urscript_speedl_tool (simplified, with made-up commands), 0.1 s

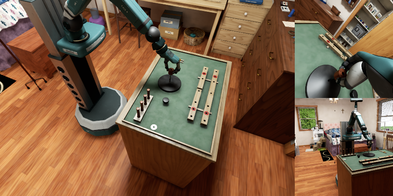R 133 641 696, 1 100 -1, 91 -1 -41, 23, tips 15 28 124, 24 66 125, 6 65 125. Base. Camera 767, -1 79 61, 100 1 0

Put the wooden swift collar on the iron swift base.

speedl(in_tool([0.001, 0.001, 0.005, 0.00, 0.00, 0.00]), a=5)
rq_move(233)
set_thumb([0.000, 0.000, 0.000])
set_index([0.000, 0.000, 0.000])
set_middle([0.000, 0.000, 0.000])
set_base([0.000, 0.000, 0.00])
